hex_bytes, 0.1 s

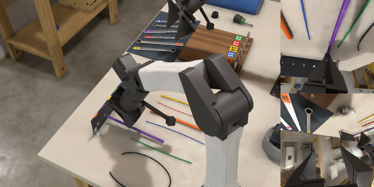R 111 652 920, -75 61 -25, 34 3 -94, 75. L -44 752 572, -40 90 17, -45 -3 -89, 6. Camera 780, -1 73 68, 100 2 0

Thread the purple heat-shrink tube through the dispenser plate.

8008008008008008000007CC7FB80A7ED7E77FDFFF
